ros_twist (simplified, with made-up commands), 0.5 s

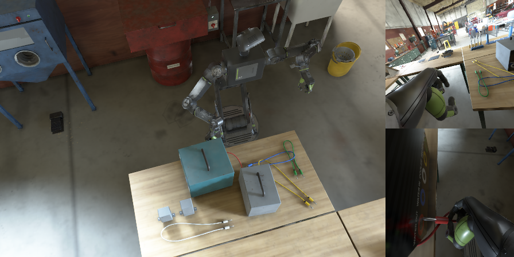R 469 -359 22, 48 24 -85, -38 -81 -44, 0, tips 14 37 106, 20 54 109, 7 45 62, -10 43 55, -22 42 50. L 400 300 335, 34 -24 -91, -91 -33 -26, 15, tips 17 -26 107, 17 -68 108, 6 -43 75, -10 -40 66, -21 -39 60. Base. Camera 1461 -650 2040, -50 8 -86, 25 97 -6

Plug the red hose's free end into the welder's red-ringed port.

right_twist: {linear: {x: 0.006, y: 0.000, z: 0.002}, angular: {x: 0.00, y: 0.00, z: 0.00}}
right_gripper: {position: 0.000}
right_thumb: {thumb_x: 0.001, thumb_y: 0.005, thumb_z: -0.003}
right_index: {index_x: 0.000, index_y: -0.005, index_z: -0.003}
right_middle: {middle_x: 0.000, middle_y: 0.000, middle_z: 0.000}
right_ring: {ring_x: 0.000, ring_y: 0.000, ring_z: 0.000}
right_little: {little_x: 0.000, little_y: 0.000, little_z: 0.000}
left_twist: {linear: {x: -0.002, y: 0.000, z: 0.001}, angular: {x: 0.00, y: 0.00, z: 0.00}}
left_gripper: {position: 0.015}
left_thumb: {thumb_x: 0.000, thumb_y: 0.000, thumb_z: 0.000}
left_index: {index_x: 0.000, index_y: 0.000, index_z: 0.000}
left_middle: {middle_x: 0.000, middle_y: 0.000, middle_z: 0.000}
left_ring: {ring_x: 0.000, ring_y: 0.000, ring_z: 0.000}
left_little: {little_x: 0.000, little_y: 0.000, little_z: 0.000}
cmd_vel: {linear: {x: 0.000, y: 0.000}, angular: {z: 0.000}}
